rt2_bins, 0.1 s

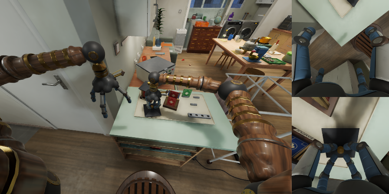R 669 -26 83, 0 0 -100, -81 59 0, 35, tips 0 -27 178, 28 0 179, 0 28 179, -27 0 179. L 515 233 296, 0 0 -100, 0 -100 0, 195, tips 0 110 179, 110 0 179, 0 -110 179, -110 0 179. Base. Camera 119 5 729, 71 3 -71, 5 -100 0

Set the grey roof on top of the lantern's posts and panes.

0 128 128 125 128 128 128 220 128 129 128 127 128 128 128 127 128 129 128 128 128 128 128 128 128 128 0 128 128 128 128 128 128 128 128 128 128 128 128 128 128 128
